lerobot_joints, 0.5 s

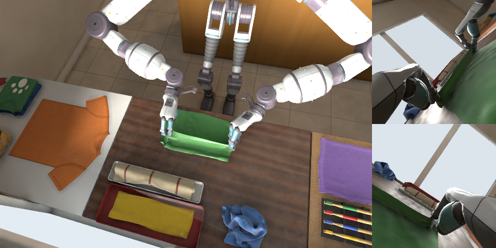R joints 79 52 -86 123 -18 -71 94, 705 -139 828, 57 0 -82, 82 0 57, 0, tips 19 50 153, 29 61 154, 6 61 154. L joints 78 62 -86 121 -32 -39 86, 693 155 830, 65 -12 -75, -62 48 -62, 0, tips 14 -57 150, 30 -55 152, 7 -67 158. Torso joints 435. Base. Camera 1101 118 1812, -42 -17 -89, -26 96 -7
{"right_j1.pos": 79.0, "right_j2.pos": 51.7, "right_j3.pos": -86.2, "right_j4.pos": 122.6, "right_j5.pos": -18.1, "right_j6.pos": -71.0, "right_j7.pos": 93.6, "right_grip.pos": 0, "right_thumb_x.pos": 19.2, "right_thumb_y.pos": 49.7, "right_thumb_z.pos": 153.2, "right_index_x.pos": 29.0, "right_index_y.pos": 61.3, "right_index_z.pos": 154.4, "right_middle_x.pos": 6.2, "right_middle_y.pos": 60.8, "right_middle_z.pos": 154.5, "left_j1.pos": 77.5, "left_j2.pos": 61.8, "left_j3.pos": -85.8, "left_j4.pos": 121.0, "left_j5.pos": -32.2, "left_j6.pos": -38.5, "left_j7.pos": 85.7, "left_grip.pos": 0, "left_thumb_x.pos": 14.4, "left_thumb_y.pos": -57.5, "left_thumb_z.pos": 150.2, "left_index_x.pos": 29.8, "left_index_y.pos": -54.9, "left_index_z.pos": 152.2, "left_middle_x.pos": 7.0, "left_middle_y.pos": -67.0, "left_middle_z.pos": 157.6, "t1.pos": 435.0, "forward.pos": 0.0, "left.pos": 0.0, "turn_left.pos": 0.0}

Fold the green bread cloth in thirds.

{"right_j1.pos": 76.8, "right_j2.pos": 52.2, "right_j3.pos": -86.6, "right_j4.pos": 123.4, "right_j5.pos": -23.4, "right_j6.pos": -72.0, "right_j7.pos": 95.3, "right_grip.pos": 0, "right_thumb_x.pos": 25.0, "right_thumb_y.pos": 80.4, "right_thumb_z.pos": 139.7, "right_index_x.pos": 28.5, "right_index_y.pos": 41.1, "right_index_z.pos": 144.4, "right_middle_x.pos": 6.8, "right_middle_y.pos": 50.3, "right_middle_z.pos": 148.8, "left_j1.pos": 74.4, "left_j2.pos": 62.4, "left_j3.pos": -84.9, "left_j4.pos": 122.0, "left_j5.pos": -38.1, "left_j6.pos": -40.0, "left_j7.pos": 87.5, "left_grip.pos": 0, "left_thumb_x.pos": 24.2, "left_thumb_y.pos": -79.6, "left_thumb_z.pos": 140.6, "left_index_x.pos": 28.1, "left_index_y.pos": -40.9, "left_index_z.pos": 145.3, "left_middle_x.pos": 6.7, "left_middle_y.pos": -51.1, "left_middle_z.pos": 149.0, "t1.pos": 435.0, "forward.pos": 0.0, "left.pos": 0.0, "turn_left.pos": 0.0}
